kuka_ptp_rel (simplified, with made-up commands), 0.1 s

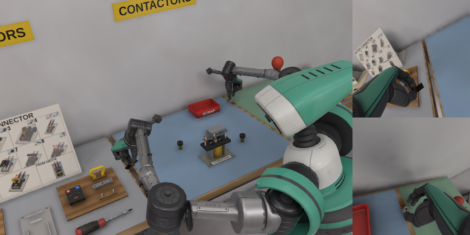R joints 123 49 -120 47 -106 73 -101, 667 -581 40, 1 0 -100, 23 -97 0, 22, tips 15 28 125, 24 65 125, 6 65 125, -10 41 66, -21 39 59. L joints 123 45 -95 88 76 -68 43, 675 180 122, 0 -1 -100, -100 7 0, 8, tips 15 -35 124, 23 -59 125, 6 -57 126, -10 -43 56, -22 -42 51. Torso joints 119. Base. Camera -110 856 896, 54 -67 -51, -81 -58 -9

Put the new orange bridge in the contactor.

R: PTP_REL {A1 -0.31, A2 0.23, A3 -0.09, A4 0.56, A5 -0.19, A6 -0.30, A7 0.61}
R: GRIP(12.5)
R: SET_thumb({thumb_x 0.0, thumb_y 1.3, thumb_z 0.0})
R: SET_index({index_x 0.0, index_y -1.7, index_z 0.0})
R: SET_middle({middle_x 0.0, middle_y -1.4, middle_z 0.0})
L: PTP_REL {A1 0.01, A2 0.08, A3 0.01, A4 0.08, A5 0.00, A6 0.00, A7 0.01}
L: GRIP(0.0)
